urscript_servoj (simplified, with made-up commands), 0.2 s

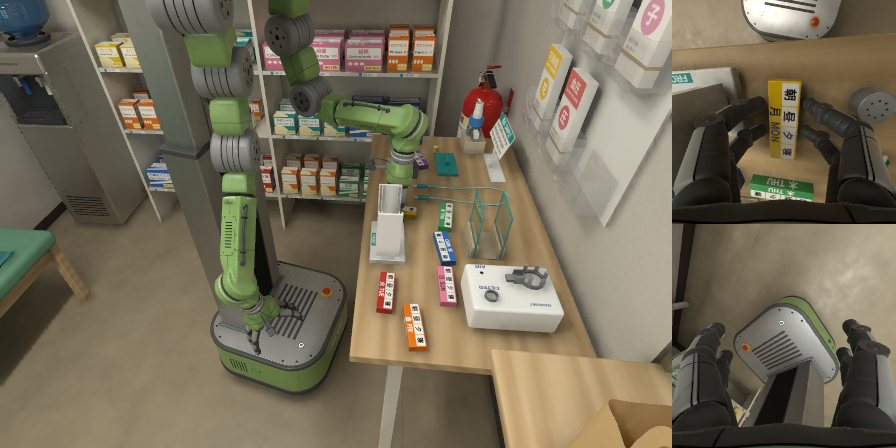R joints 74 -26 22 48 34 -65 60, 160 -271 560, 17 23 -96, -58 -76 -29, 126, tips 18 -74 147, 18 74 147, -18 74 147, -18 -74 147. L joints -15 -9 17 88 49 -121 -24, 392 82 786, -6 -12 -99, -15 98 -10, 41, tips 18 29 147, 18 -28 146, -18 -28 146, -18 28 146. Torso joints 780. Base. Camera 559 -811 1508, -27 70 -66, 94 34 -3
right: servoj([1.2978, -0.4573, 0.3890, 0.8377, 0.5875, -1.1369, 1.0479])
right: rq_move(0)
right: set_thumb([0.018, -0.074, 0.147])
right: set_index([0.018, 0.074, 0.147])
right: set_middle([-0.018, 0.074, 0.147])
right: set_ring([-0.018, -0.074, 0.147])
left: servoj([-0.2597, -0.1650, 0.3003, 1.5426, 0.8516, -2.1102, -0.4266])
left: rq_move(172)
left: set_thumb([0.018, 0.029, 0.147])
left: set_index([0.018, -0.028, 0.146])
left: set_middle([-0.018, -0.028, 0.146])
left: set_ring([-0.018, 0.028, 0.146])
set_torso([0.780])
set_base([0.000, 0.000, 0.0000])

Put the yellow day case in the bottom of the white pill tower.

left: servoj([-0.2601, -0.1586, 0.2851, 1.5328, 0.8299, -2.0740, -0.4493])
left: rq_move(193)
left: set_thumb([0.018, 0.023, 0.147])
left: set_index([0.018, -0.024, 0.146])
left: set_middle([-0.018, -0.024, 0.146])
left: set_ring([-0.018, 0.024, 0.146])
